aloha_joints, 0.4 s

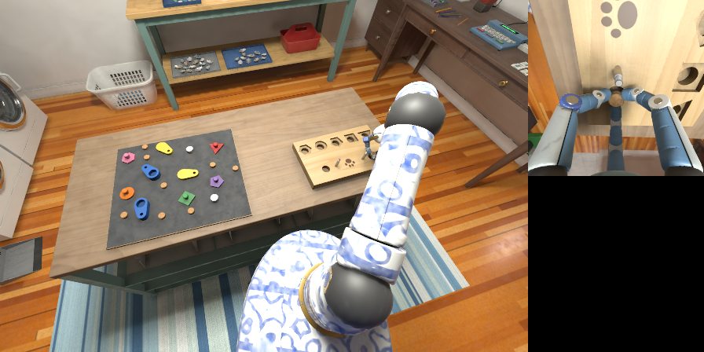R joints 15 60 -12 68 13 54 -25, 590 -215 58, 1 0 -100, 100 -7 1, 19, tips 0 -17 146, 15 9 146, -16 9 146. Torso joints 541. Base. Camera -19 159 774, 53 6 -85, 12 -99 0
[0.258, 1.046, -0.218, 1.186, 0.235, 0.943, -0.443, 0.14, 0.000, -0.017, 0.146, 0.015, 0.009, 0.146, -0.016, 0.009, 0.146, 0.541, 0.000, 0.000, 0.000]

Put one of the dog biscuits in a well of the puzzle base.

[0.258, 1.057, -0.215, 1.185, 0.236, 0.932, -0.444, 0.03, 0.000, -0.010, 0.144, 0.007, 0.004, 0.143, -0.009, 0.005, 0.143, 0.541, 0.000, 0.000, 0.000]
